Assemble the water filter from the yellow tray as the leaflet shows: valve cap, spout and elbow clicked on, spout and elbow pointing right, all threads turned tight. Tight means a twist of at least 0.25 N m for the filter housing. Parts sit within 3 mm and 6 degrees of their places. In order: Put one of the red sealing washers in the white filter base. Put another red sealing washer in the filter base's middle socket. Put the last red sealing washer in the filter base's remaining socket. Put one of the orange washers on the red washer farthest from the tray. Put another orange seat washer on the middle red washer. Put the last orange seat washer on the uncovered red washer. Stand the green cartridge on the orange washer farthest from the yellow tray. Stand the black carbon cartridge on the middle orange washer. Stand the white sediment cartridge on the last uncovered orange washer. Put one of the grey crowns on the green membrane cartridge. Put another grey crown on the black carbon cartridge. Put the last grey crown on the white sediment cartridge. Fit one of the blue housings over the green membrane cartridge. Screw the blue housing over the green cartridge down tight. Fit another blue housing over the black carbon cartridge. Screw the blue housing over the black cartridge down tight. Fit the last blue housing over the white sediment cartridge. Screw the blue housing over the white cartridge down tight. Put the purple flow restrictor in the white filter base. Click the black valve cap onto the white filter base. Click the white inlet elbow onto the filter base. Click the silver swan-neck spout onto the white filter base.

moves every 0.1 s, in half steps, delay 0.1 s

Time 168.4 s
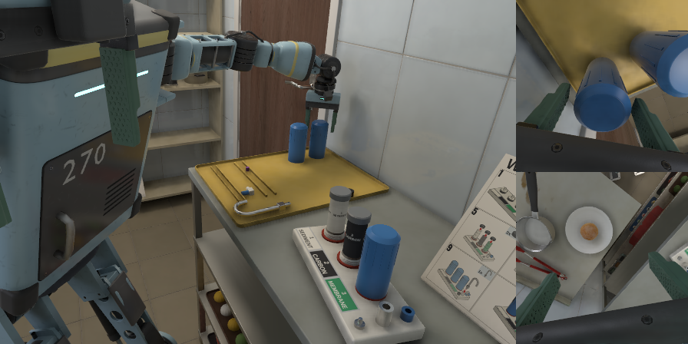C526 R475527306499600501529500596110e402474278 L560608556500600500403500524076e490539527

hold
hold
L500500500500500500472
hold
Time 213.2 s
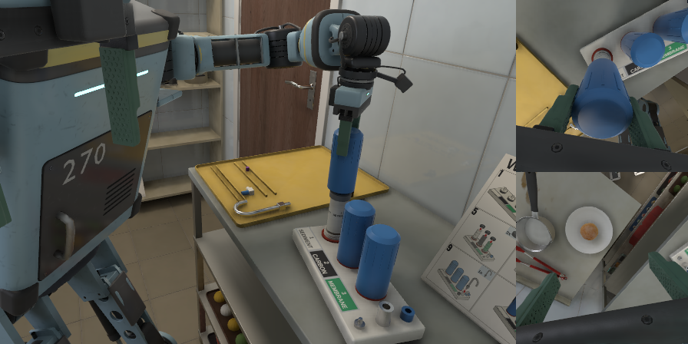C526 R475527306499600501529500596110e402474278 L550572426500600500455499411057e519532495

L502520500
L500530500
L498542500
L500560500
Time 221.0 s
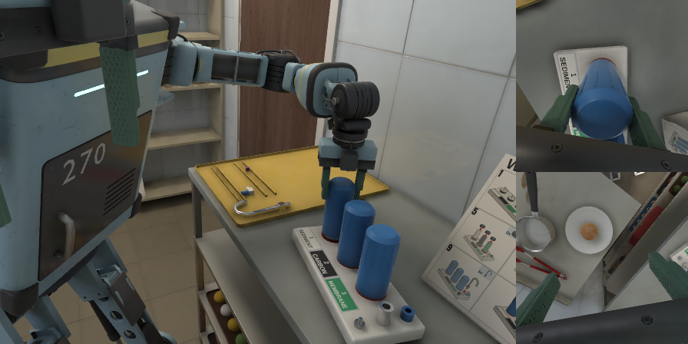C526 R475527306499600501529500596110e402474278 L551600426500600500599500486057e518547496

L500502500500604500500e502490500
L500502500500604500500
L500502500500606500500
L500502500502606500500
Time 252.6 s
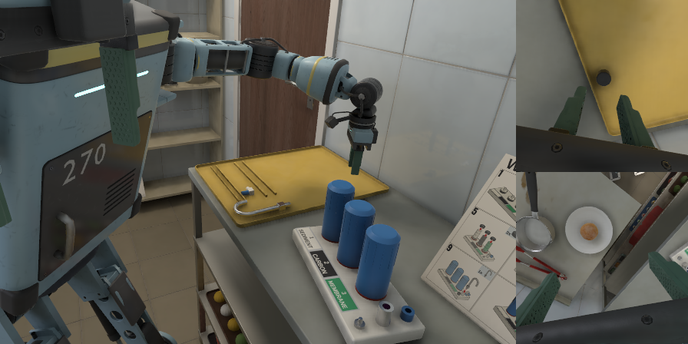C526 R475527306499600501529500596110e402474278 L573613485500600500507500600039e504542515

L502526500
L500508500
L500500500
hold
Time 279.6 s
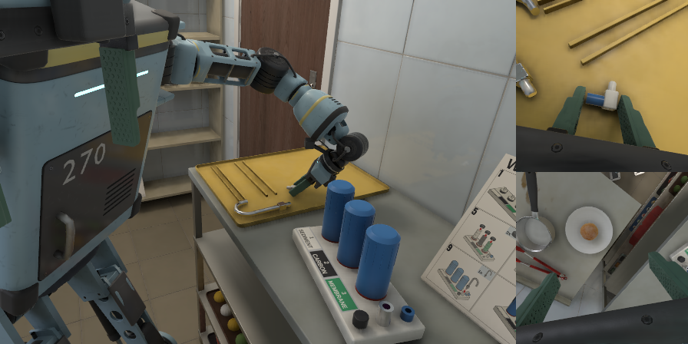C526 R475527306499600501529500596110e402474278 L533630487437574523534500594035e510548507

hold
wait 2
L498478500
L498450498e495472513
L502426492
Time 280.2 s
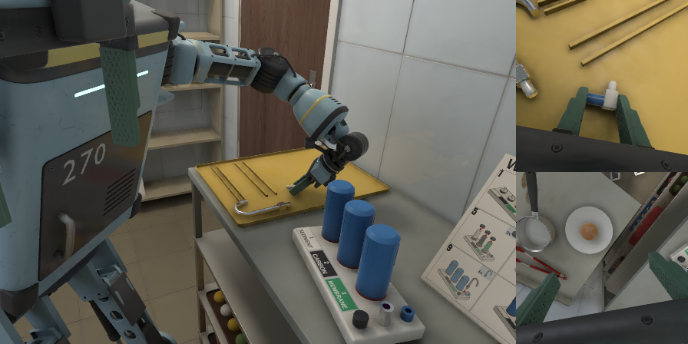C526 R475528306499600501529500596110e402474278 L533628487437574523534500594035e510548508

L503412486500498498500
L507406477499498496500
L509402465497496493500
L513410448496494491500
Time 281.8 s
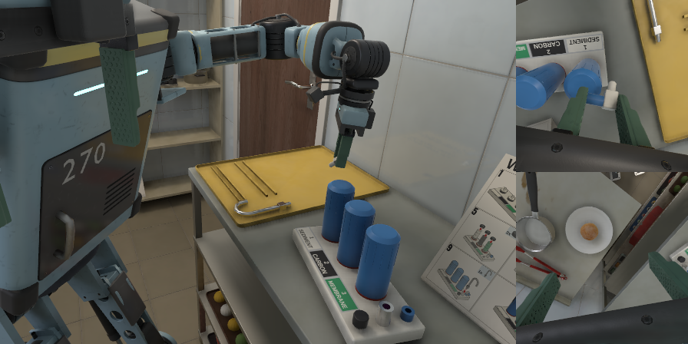C526 R475528306499600501529500596110e402474278 L550582430495600501509499600035e517526498

L528498424497486465500e522490452
L528498424500486463500
L529496422500488463500
L527498422501488464500
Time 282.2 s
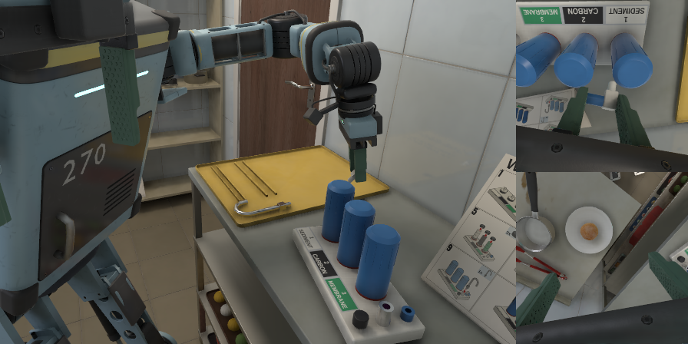C526 R475527306499600501529500596110e402474278 L556581414522598500499500600035e522523487

L527496420501488464500
L530494416501488464500
L530494414503488464500
L529496408505486464500
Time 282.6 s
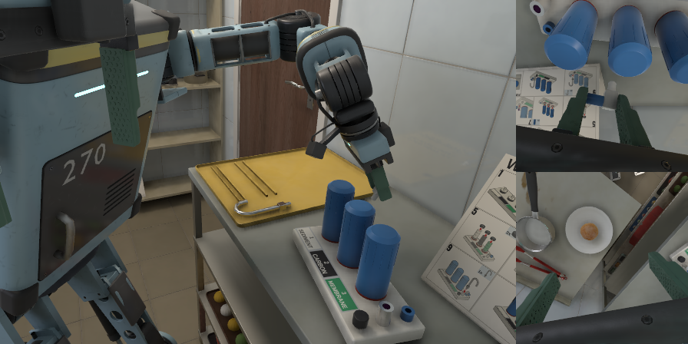C526 R475527306499600501529500596110e402474278 L563580396547588505490500599035e527522469

L531498402505488466500
L528516404504490470500
L526538414505492475500
L519568437504494482500
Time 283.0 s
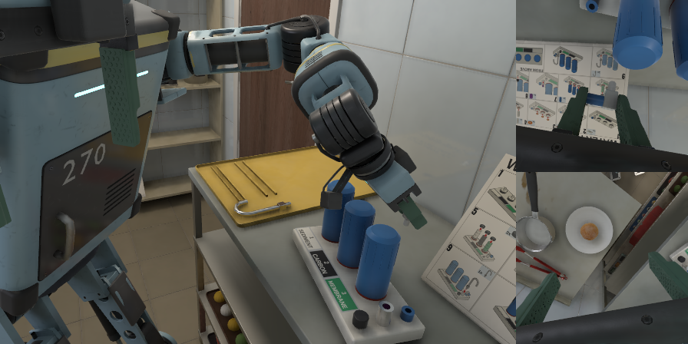C526 R475527306499600501529500596110e402474278 L569581375566574513480500598035e527524443

L512590462502496490500
L506602483501500494500
L503600495
L502582500500500500500
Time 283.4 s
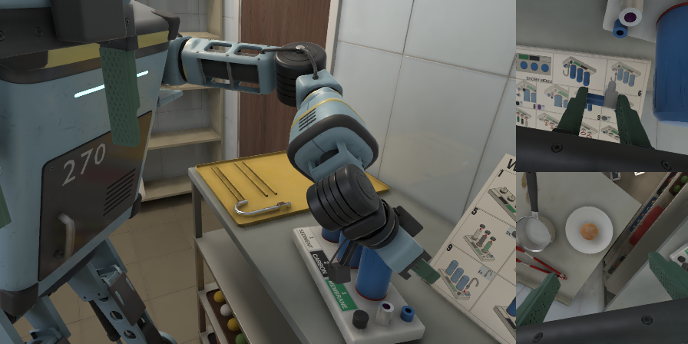C526 R475528306499600501529500596110e402474278 L572599365572567517477500597035e524536428

L500558502
L500532500
L500510500
hold
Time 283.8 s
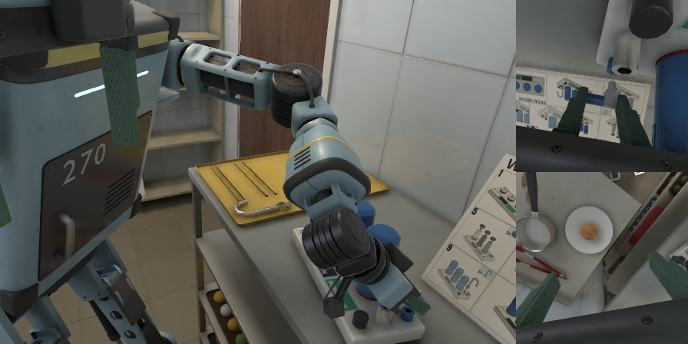C526 R475527306499600501529500596110e402474278 L572612364573567517477500597035e523544425

hold
L500510502
L497518504500500502500
L498518502
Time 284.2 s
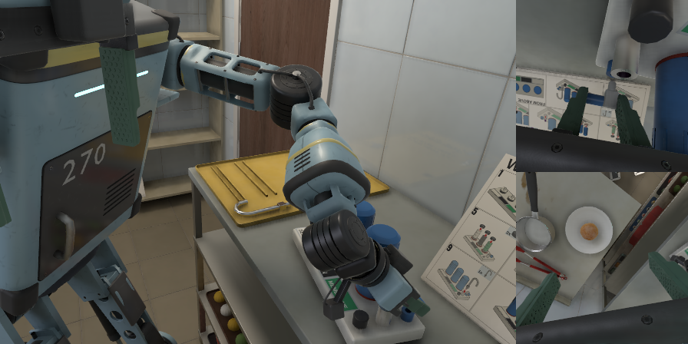C526 R475527306499600501529500596110e402474278 L572614365572567517477500597035e522545425

L502512500
L500512500
L498512500
L500508500
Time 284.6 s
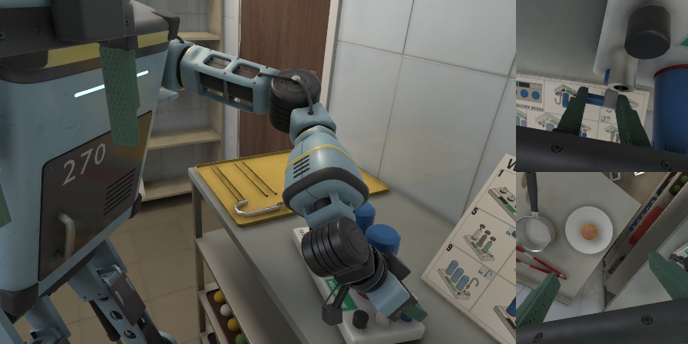C526 R475527306499600501529500596110e402474278 L572617365572567517477500597035e522546425

hold
hold
L500508502
L500518500
L500522500
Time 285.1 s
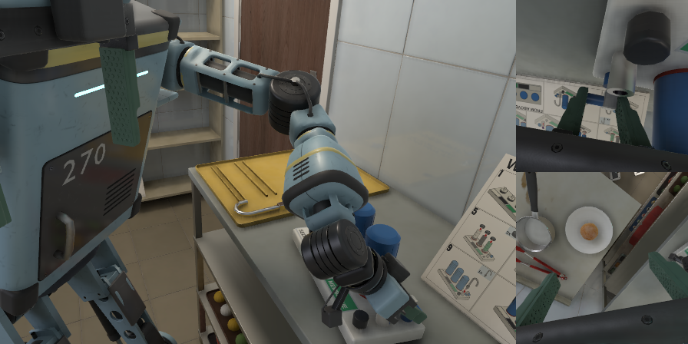C526 R475527306499600501529500596110e402474278 L572618365572568517477500597035e522547425

L498524500
hold
L500524502
hold
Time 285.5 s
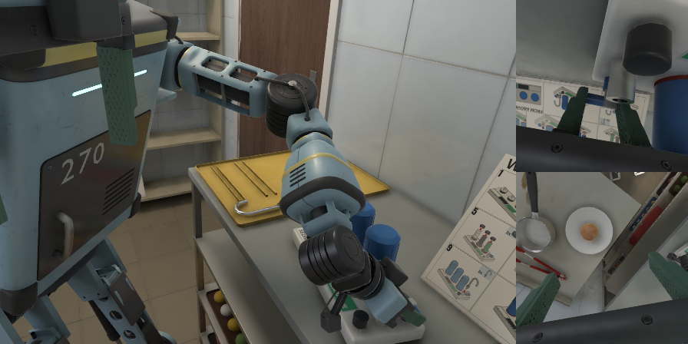C526 R474527306499600501529500596110e402474278 L572619365573566517477500597035e521549423

hold
L500510502
L500498502
L500496502
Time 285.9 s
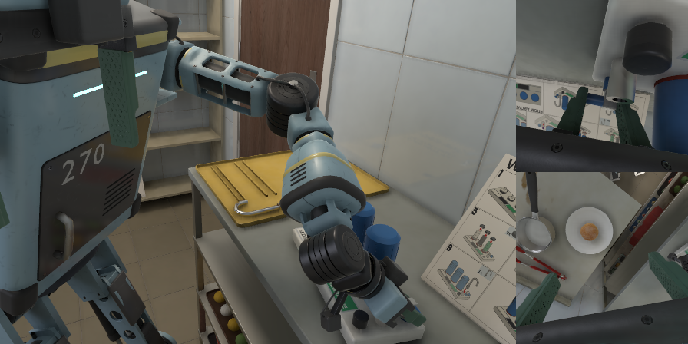C526 R475528306499600501529500596110e402474278 L572619365573566517477501597035e521548424

hold
hold
hold
L500498502
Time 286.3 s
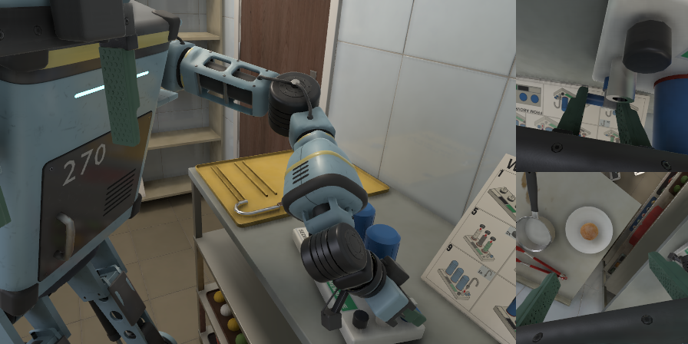C526 R475527306499600501529500596110e402474278 L572619365572567517477501597035e522548424

L500500502502500500510
hold
L498502500
hold
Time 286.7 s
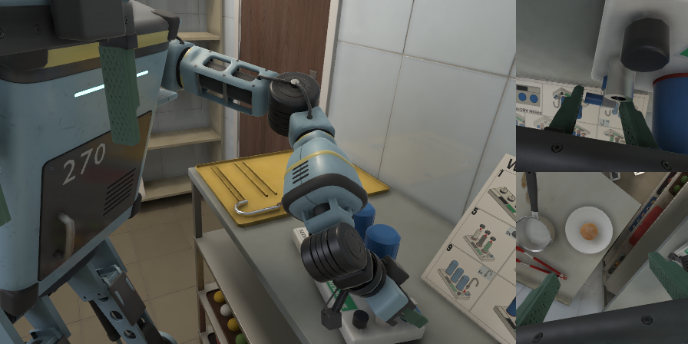C526 R475527306499600501529500596110e402474278 L572619365572567517477500597045e522548424

hold
hold
L500480500
L500456500500500500489
L500430500
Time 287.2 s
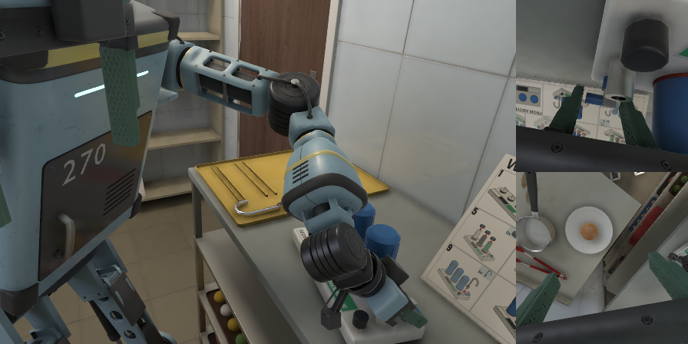C526 R475528306499600501529500596110e402474278 L572618365572567517477500597045e522547424

L500416500
L500402502
L497400505
L486412528500498502500
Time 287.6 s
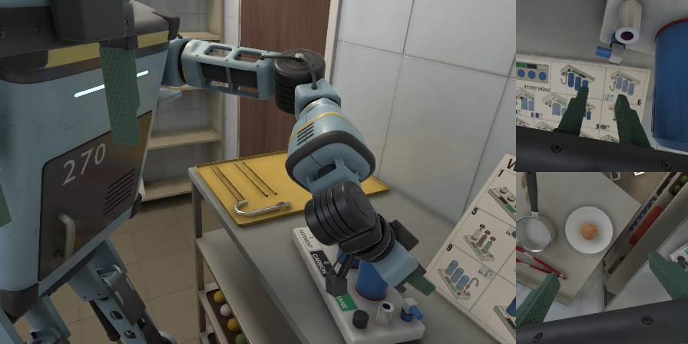C526 R475527306499600501529500596110e402474278 L572599365572567517477500597034e524536428

L473430552499496506500
L464462576498496510500
L456490591496494511500
L453504596497492514500
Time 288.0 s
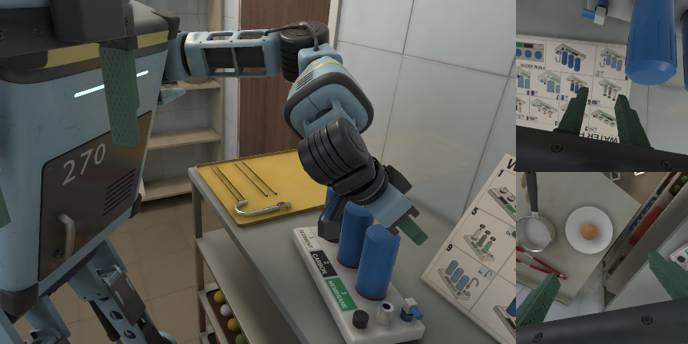C526 R475527306499600501529499596110e402474278 L567584375569570517476500597034e527525440

L453506598497492516500
L451506598497492516500
L451508598494490517500
L451506596494490517500
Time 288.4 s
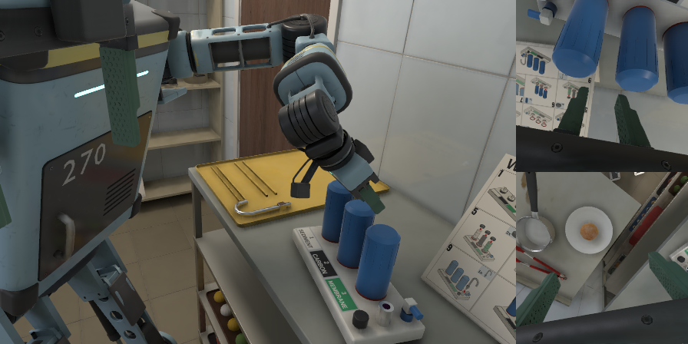C526 R475527306499600501529499596110e402474278 L556584396561577518471500596034e528523461

L451506596496490518500
L451508596496490520500
L449510598494490519500
L449514598492490517500
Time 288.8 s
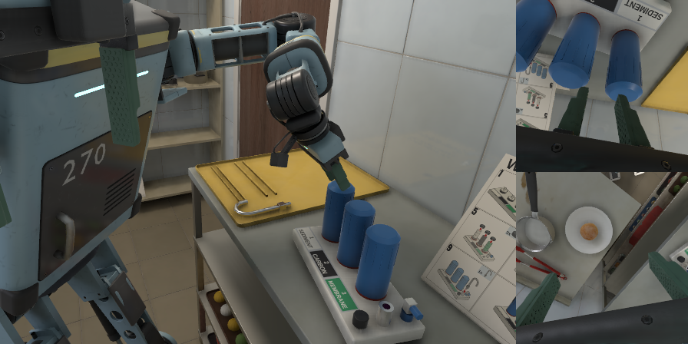C526 R475527306499600501529499596110e402474278 L545585417549585518464500593034e524524483

L451518596492490517500e448510603
L452524594494490517500e441512598
L453528590495492515500
L453540588495494513500
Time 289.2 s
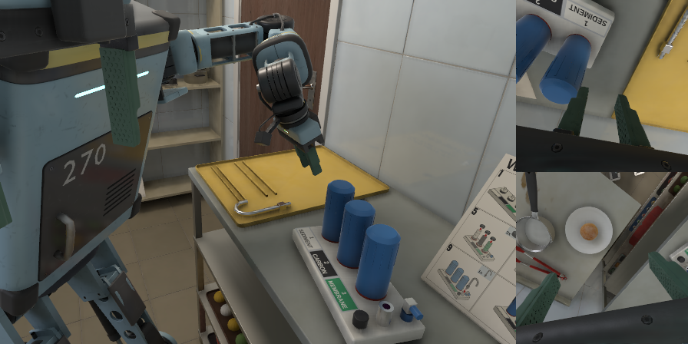C526 R475528306499600501529499596110e402474278 L534588438537592516458501591034e512526506

L456552585496494511500
L464564574496494509500
L468576563498496508500
L476584544499498504500
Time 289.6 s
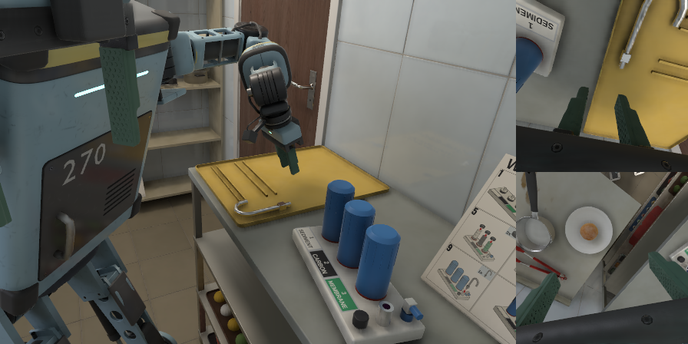C526 R475527306499600501529499596110e402474278 L525599456528595514454501589034e495533523

L486586530
L492572517
L497552505
L500526500
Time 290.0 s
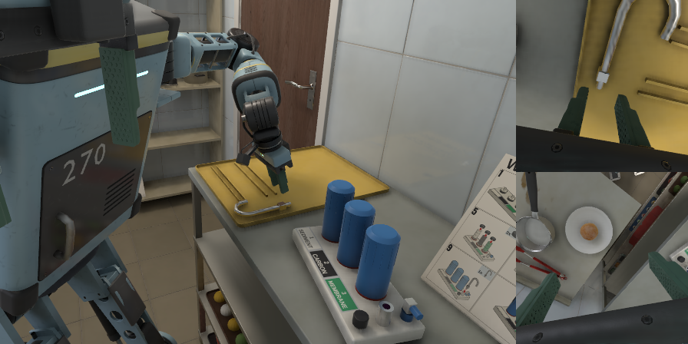C526 R475527306499600501529499596110e402474278 L521617464526595514453500588034e490539527

hold
hold
L500500500500500502500
hold
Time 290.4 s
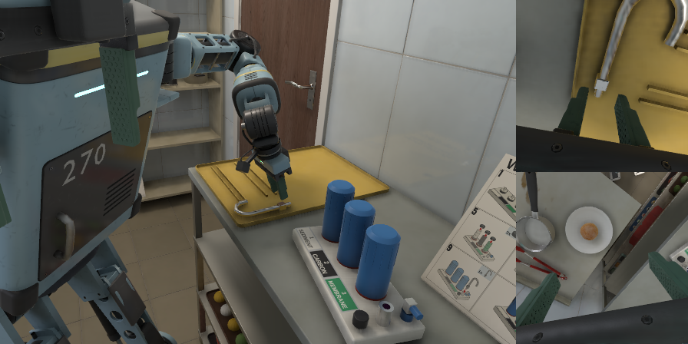C526 R475527306499600501529500596110e402474278 L521620464526595514453500588034e491540526

hold
L502516498500502500500e509498494
L504532499500504498500
L504538499
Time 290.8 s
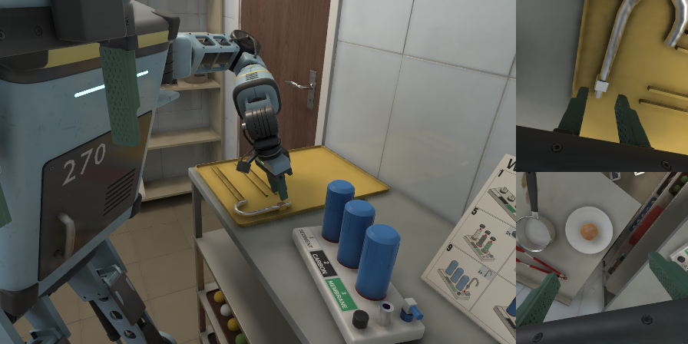C526 R475527306499600501529500596110e402474278 L521622464526596513453500588034e491540526

L500536500
L500528500
L500520500
L500510500
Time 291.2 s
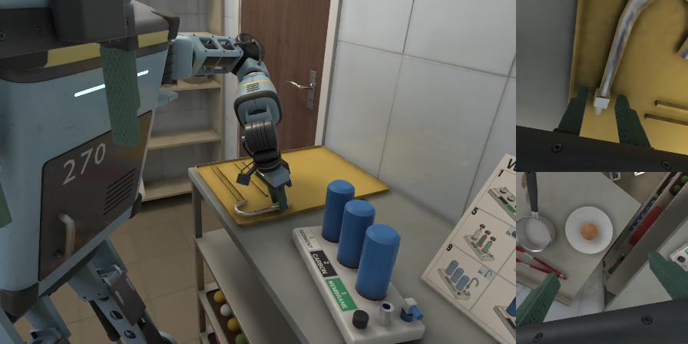C526 R475528306499600501529500596110e402474278 L522630463526596513454500589034e494542524

hold
hold
L500500500500500500475
hold
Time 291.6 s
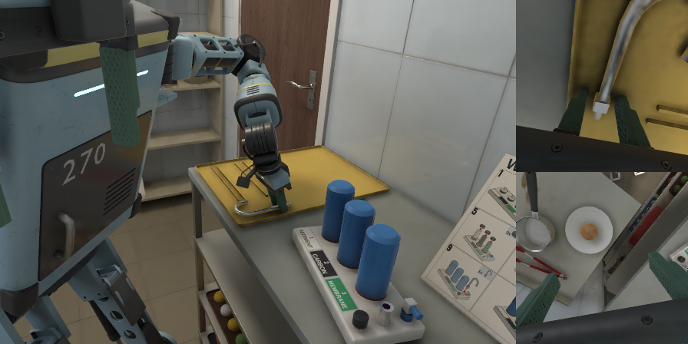C526 R475527306499600501529500596110e402474278 L522631463526595513454500589034e494542523

hold
hold
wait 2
L500476500
L500450498500500502500
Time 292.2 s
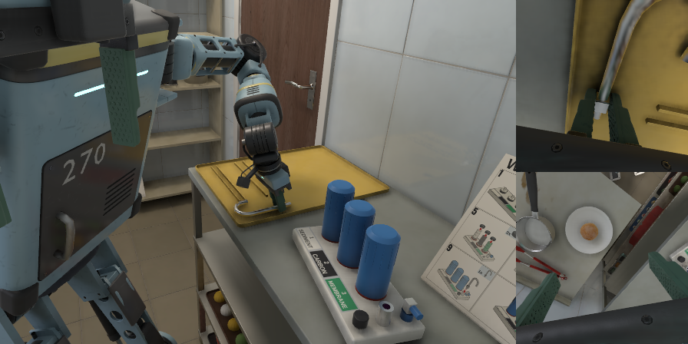C526 R475527306499600501529500596110e402474278 L522631463527595513454500589017e494542523

L501428496499496504500
L502412490497492504500
L504404480494484507500
L506404471494476511500e519468488
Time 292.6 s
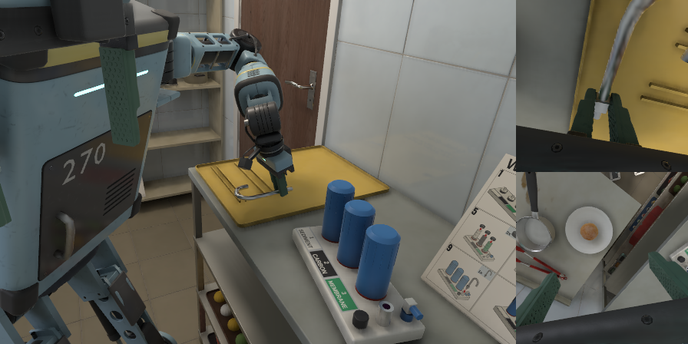C526 R475527306499600501529500596110e402474278 L522616462525596513452501588017e491538526

L508418463493470515500
L509432459491468514500
L509448457487466514500
L511458457487466514500
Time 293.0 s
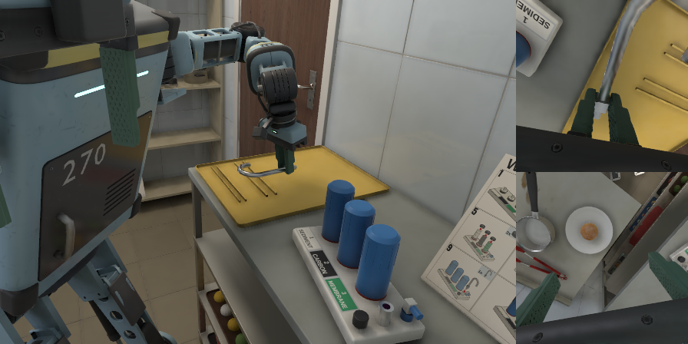C526 R475528306499600501529500596110e402474278 L523598455513599511435500576017e496532523

L511464457487468512500
L511470457486468509500
L511474457484468509500
L511478455484466509500
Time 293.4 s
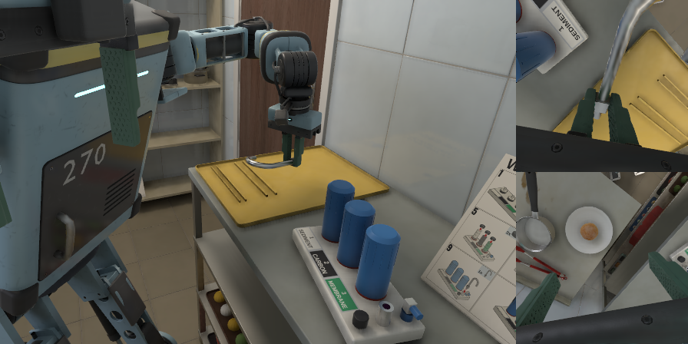C526 R475527306499600501529500596110e402474278 L526589445502600503418500557017e502529518

L511480455482466508500e513488484
L513484456482468507500
L513486456483468505500
L513488458483468505500
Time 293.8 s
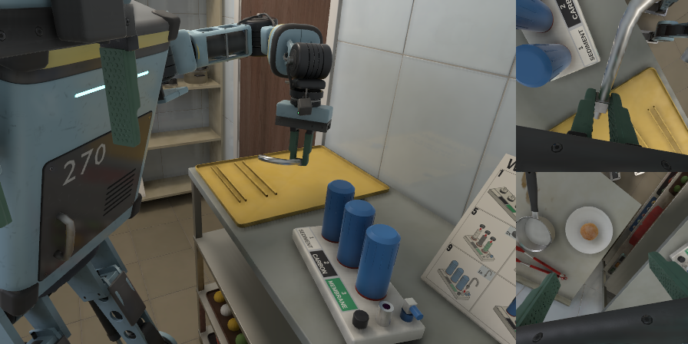C526 R475528306499600501529500596110e402474278 L529585436497599490406500534017e505527514

L515488456481468504500
L515490456481468502500
L515492456482468500500
L515492456482466500500
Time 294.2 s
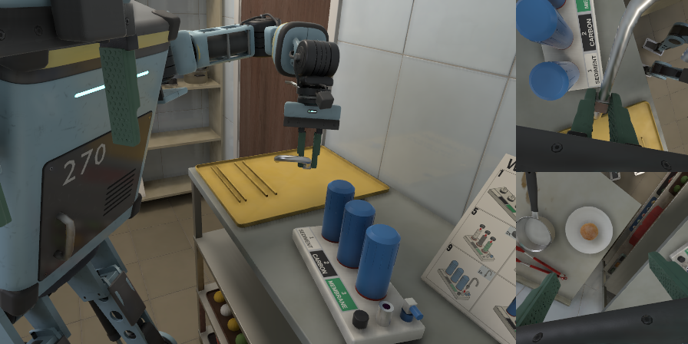C526 R475527306499600501529500596110e402474278 L532582426498597476400500509017e507527512

L515494456482466500500
L517496457480468498500
L517496457480468496500
L517496459483468494500e508496489
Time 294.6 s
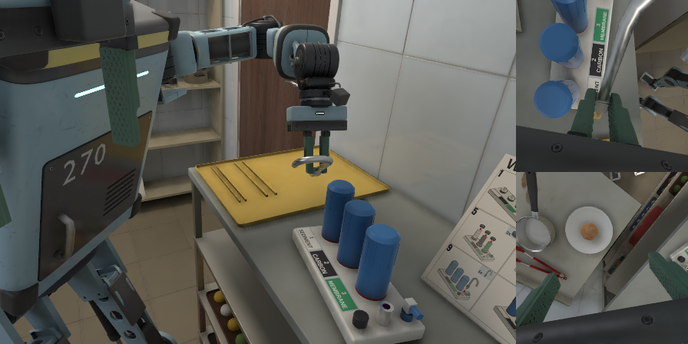C526 R475527306499600501529500596110e402474278 L535581416506593463401500483017e509528510

L519496459483468492500
L519496457481468492500
L519496459481466492500
L521496459483466492500
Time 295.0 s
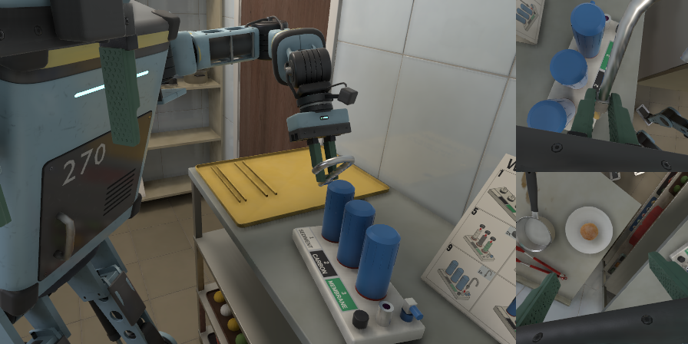C526 R475527306499600501529500596110e402474278 L539580407521587454409500459017e511528507

L520496461486468491500
L519496459486468489500
L520496461484466487500
L520498461484466487500
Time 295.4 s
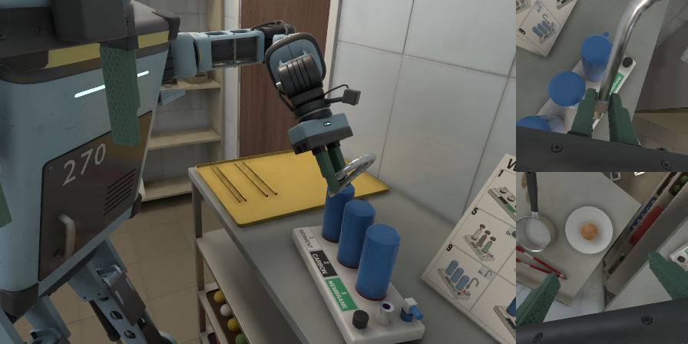C526 R475527306499600501529500596110e402474278 L544580398538579452422500438017e516530501

L520496463486466487500e527512448
L520496463489466485500e528510443
L520496463489466485500
L520498463489466483500
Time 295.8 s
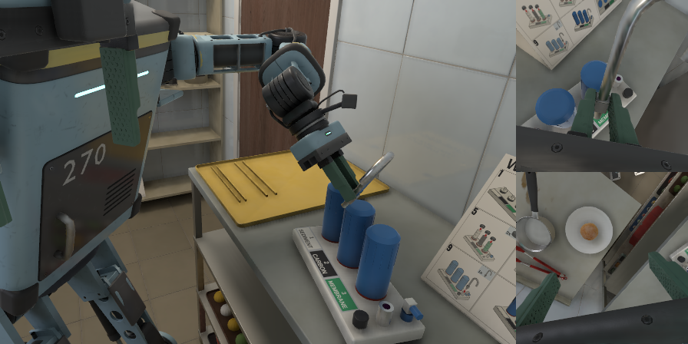C526 R475527306499600501529500596110e402474278 L548579390557570457440500420017e522533490

L520500465491466484500
L517500467493468484500
L517502467493468482500
L517506467493468482500e512514415
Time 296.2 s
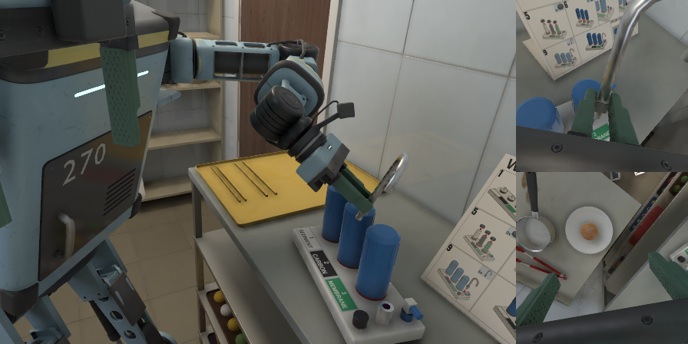C526 R475527306499600501529500596110e402474278 L553579382574559470462500407017e527538474

L517510467495466483500e507498407
L517512467498466481500e502482400
L515518466498468481500e495478397
L515526468500468482500e489486396
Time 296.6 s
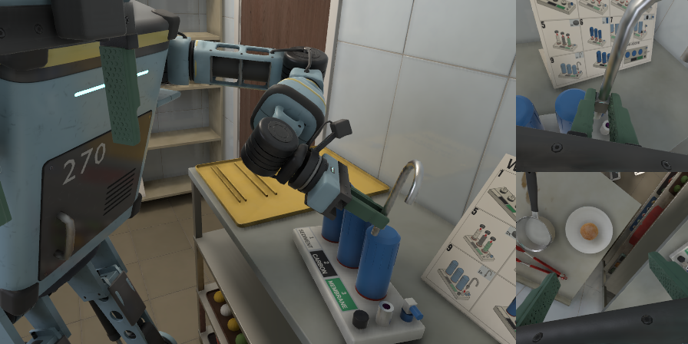C526 R475527306499600501529500596110e402474278 L557581374587547489487500401017e529538454

L515534468500468482500e480498392
L512548470501468484500e471510394
L510568473501472486500e462518398
L506582479502480488500e460528410
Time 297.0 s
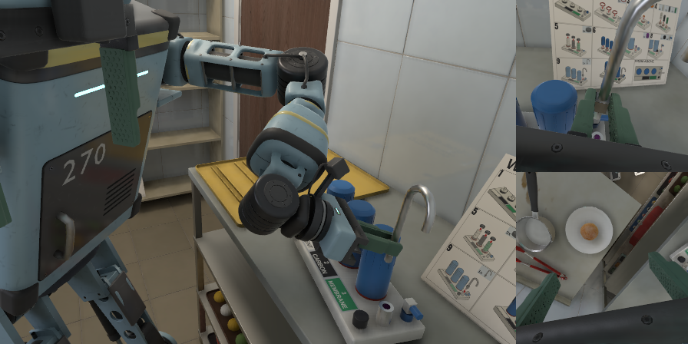C526 R475527306499600501529500596110e402474278 L560589367593535512512500401017e525538430

L504574489501488494500e468528438
L503556496e482526470
L500528500e492514490
hold
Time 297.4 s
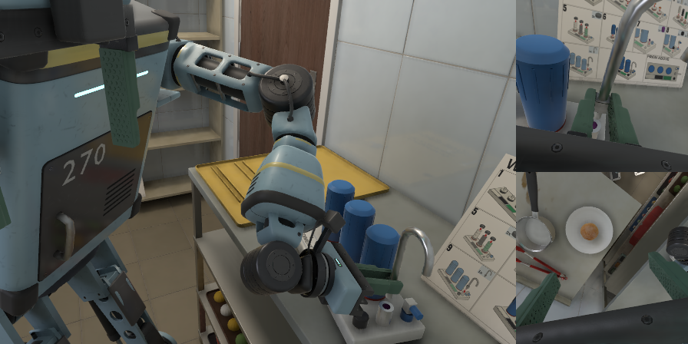C526 R475527306499600501529500596110e402474278 L562604364593529522523500403017e518544416

L500502500
L500502500500500500500
L500502500
L500508502500500498500
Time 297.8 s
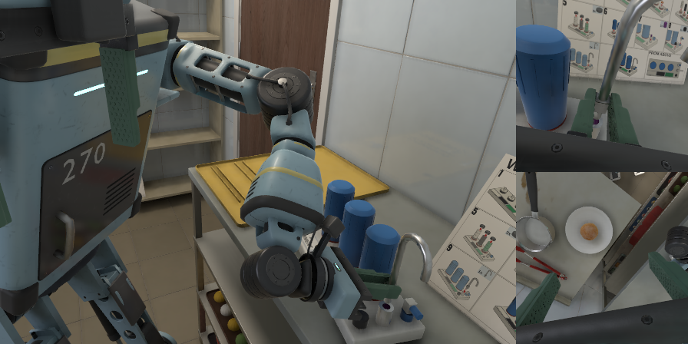C526 R475528306499600501529500596110e402474278 L561606365593530522523500403017e518544415

L500516502
L500518500498500498500
L500514500
L498512500
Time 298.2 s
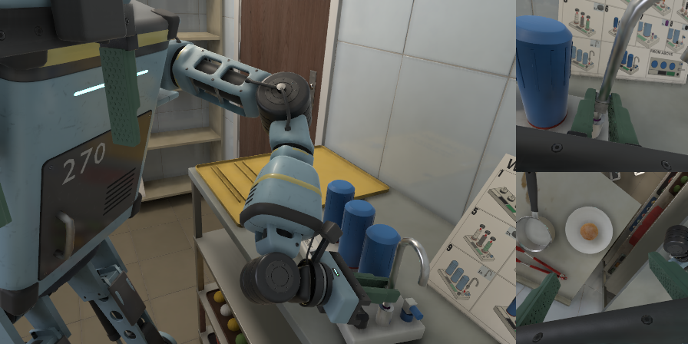C526 R475527306499600501529500596110e402474278 L562609365593528522523499403017e517547415

L500512500
L500508500
hold
hold
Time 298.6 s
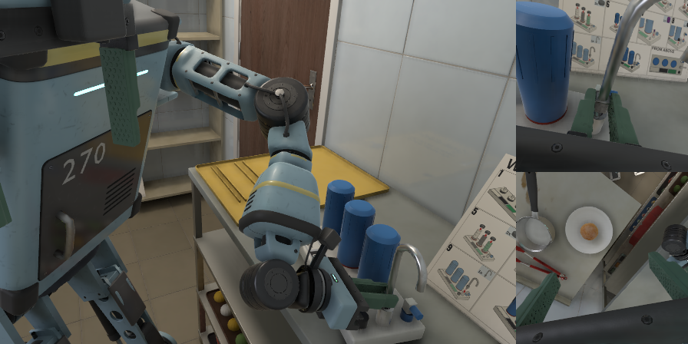C526 R475527306499600501529500596110e402474278 L561611365593528522523499403017e516549414

L500508500
L500516500
L498518500
L498516500
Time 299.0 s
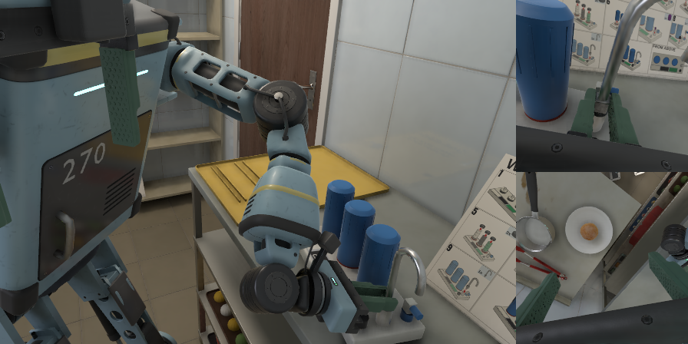C526 R475527306499600501529500596110e402474278 L562613365593528522523499403017e516550414

L498520502
L498524502
L498524500
hold
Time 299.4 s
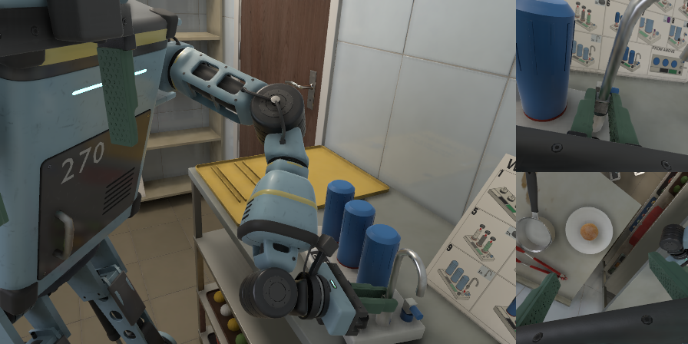C526 R474528306499600501529500596110e402474278 L562613365594525522523499403017e515551413

hold
L498510500
L498500500
L498498500
hold
